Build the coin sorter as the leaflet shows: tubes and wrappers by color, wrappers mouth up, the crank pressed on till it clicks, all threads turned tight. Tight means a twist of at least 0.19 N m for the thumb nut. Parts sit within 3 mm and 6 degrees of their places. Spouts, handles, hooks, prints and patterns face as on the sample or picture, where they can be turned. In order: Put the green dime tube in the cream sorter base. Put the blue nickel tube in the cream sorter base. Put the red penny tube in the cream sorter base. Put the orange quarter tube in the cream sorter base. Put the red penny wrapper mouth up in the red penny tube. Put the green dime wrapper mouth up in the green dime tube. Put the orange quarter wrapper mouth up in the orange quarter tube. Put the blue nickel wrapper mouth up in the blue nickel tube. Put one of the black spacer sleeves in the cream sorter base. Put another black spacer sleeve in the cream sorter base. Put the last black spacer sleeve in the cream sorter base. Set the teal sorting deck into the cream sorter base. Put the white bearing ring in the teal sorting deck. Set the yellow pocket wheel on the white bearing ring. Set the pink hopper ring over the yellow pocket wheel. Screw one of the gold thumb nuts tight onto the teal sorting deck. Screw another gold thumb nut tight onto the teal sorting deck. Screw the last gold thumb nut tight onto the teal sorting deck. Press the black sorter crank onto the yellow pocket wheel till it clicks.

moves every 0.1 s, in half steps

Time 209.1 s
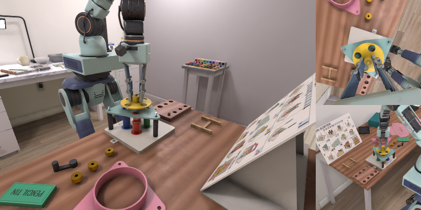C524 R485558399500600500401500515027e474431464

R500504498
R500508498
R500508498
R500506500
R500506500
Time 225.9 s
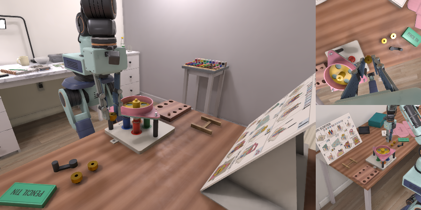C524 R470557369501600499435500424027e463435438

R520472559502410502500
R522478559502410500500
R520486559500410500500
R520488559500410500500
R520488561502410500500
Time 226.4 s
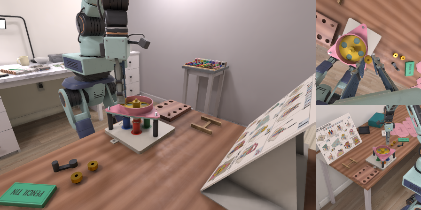C524 R475552384500600500505499400027e454425448

R520490561502410500500
R520490559502410500500e479480529
R520488559502410500500e481482529
R520490561502410500500e479482527
R518492561500410498500
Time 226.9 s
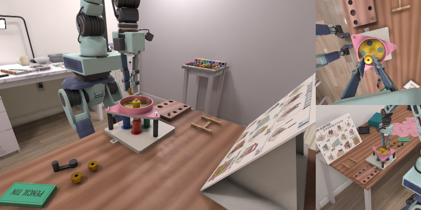C524 R480549401500600500583500445027e448419455

R520494559500412498500
R520496559502410500500
R520502559502410500500
R520508559502412500500
R516522555500420500500
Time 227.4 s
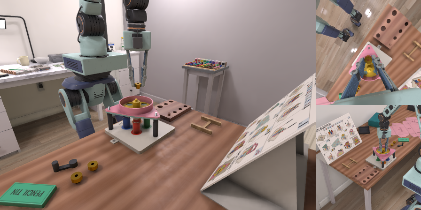C524 R485549417500600501597500525027e443416460

R514534545500432498500
R509536528502458498500
R504532512502484500500
R502518502500496500500
R500506500
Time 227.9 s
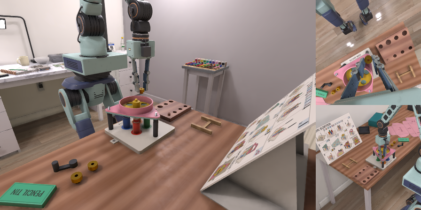C524 R487558424499600501583500556027e446418457

hold
hold
hold
R498502498
R496506496500502500500
R498508496500514500500
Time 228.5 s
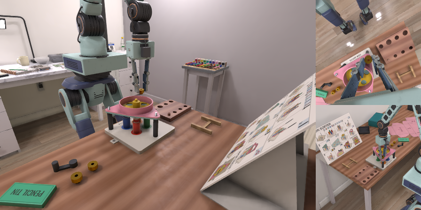C524 R486558424500600501583500556027e447418456

R498506500498528500500
R500504502498534500500
R500504502500534500500
R498506500500536500500
R500506500500534500500
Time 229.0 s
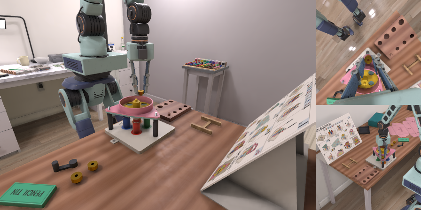C524 R486559424500600500596500529027e448418457

R498506502500534500500
R498510502502534500500
R498512502502536500500
R500500500500492500500
hold
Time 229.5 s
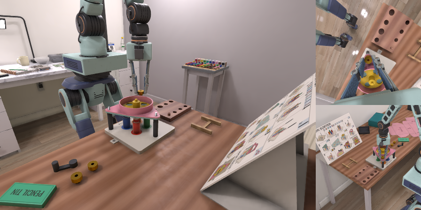C524 R486559424500600500600500504027e449418458

hold
hold
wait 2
R500494500
R500490500
R500492500
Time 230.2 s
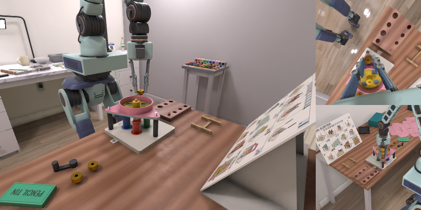C524 R486559424500600500599500514027e448418458

hold
hold
hold
R498500498
R498502496500502502500
R498506496500514502500
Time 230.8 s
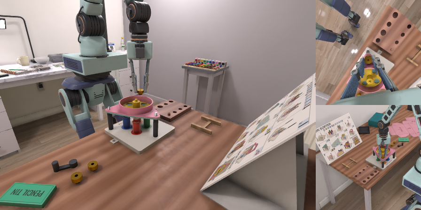C524 R486559423500600500599500512027e448418458

R498506500500526500500
R500504502498534500500
R500504502498536500500
R500504500500534500500
R498504498500534500500
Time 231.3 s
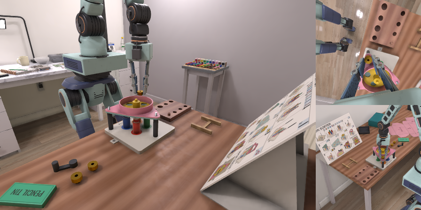C524 R486560423500600500598500481027e450419459

R500506500500534500500
R500506500500534500500
R500506500500534500500
R500504500500534500500
R500504500500534500500
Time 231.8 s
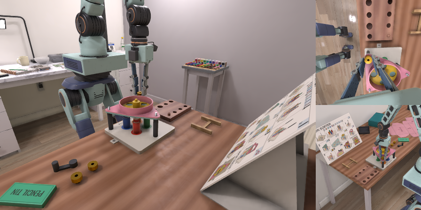C524 R486561423500600500587500451027e452419459

R500504500500532500500
R500504500500520500500
hold
hold
R500504500500532500500
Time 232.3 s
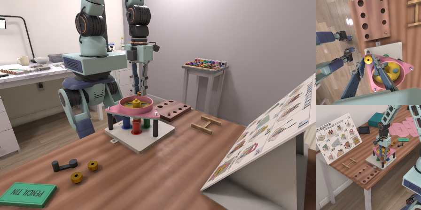C524 R486561423500600500579500438027e453419460

R500504500500566500500
R500504500500588500500e523504519
R498502498500600500500
R498502498500604502500
R498502498500606502500
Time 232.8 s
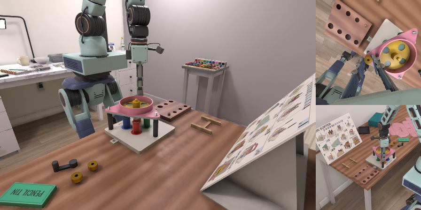C524 R486561423500600500504500400027e457420465

R498500498498604500500
R498500498498604500500
R498500498500604502500
R498500498500606502500
R498500496498606500500e527510527
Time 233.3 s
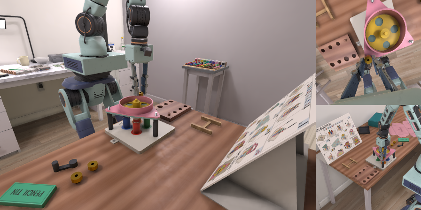C524 R486561424500600501419501441027e463421470

R496500496498604500500
R496500496498604502500
R496500496498606502500
R496500496498606502500
R496500496498606502500
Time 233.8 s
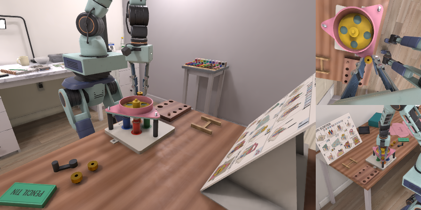C524 R486561424501600501406500533027e469425477

R496500496498606502500e535522535
R496500496498606502500
R494500496498604502500
R494500496498604502500
R494500496498606502500e540532538
